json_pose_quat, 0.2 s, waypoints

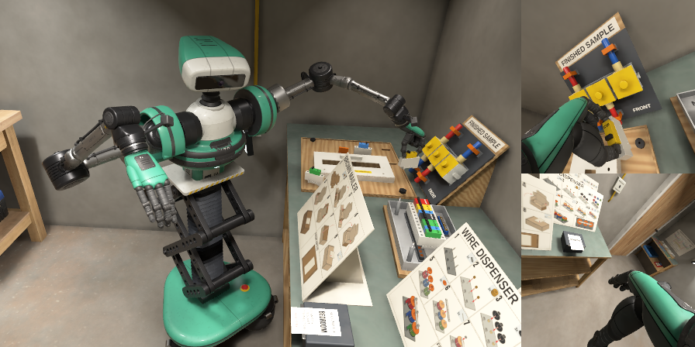R 430 -405 310, 0 0 -100, 100 0 0, 96, tips 15 -12 123, 21 106 124, 4 106 125, -13 107 122, -28 104 102. L 524 595 184, 2 -1 -100, -43 -90 0, 25, tips 15 -19 124, 15 -73 125, 7 -45 63, -10 -43 56, -22 -42 51. Base. Camera 1140 -719 826, -65 58 -49, 65 76 3
{"right": {"position": [0.430, -0.405, 0.310], "rotation": [0.001, 0.707, 0.707, -0.001], "gripper": 0.096, "thumb": [0.015, -0.012, 0.123], "index": [0.021, 0.106, 0.124], "middle": [0.004, 0.106, 0.125], "ring": [-0.013, 0.107, 0.122], "little": [-0.028, 0.104, 0.102]}, "left": {"position": [0.524, 0.595, 0.184], "rotation": [0.002, 0.976, -0.220, 0.009], "gripper": 0.025, "thumb": [0.015, -0.019, 0.124], "index": [0.015, -0.073, 0.125], "middle": [0.007, -0.045, 0.063], "ring": [-0.010, -0.043, 0.056], "little": [-0.022, -0.042, 0.051]}, "base": [0.000, 0.000, 0.000]}

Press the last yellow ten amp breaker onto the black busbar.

{"right": {"position": [0.431, -0.407, 0.310], "rotation": [0.000, 0.707, 0.707, 0.000]}, "left": {"position": [0.524, 0.594, 0.185], "rotation": [0.000, 0.976, -0.219, 0.008], "gripper": 0.010, "thumb": [0.017, -0.037, 0.121], "index": [0.017, -0.056, 0.121], "ring": [-0.010, -0.043, 0.055]}, "base": [0.010, -0.007, -0.100]}
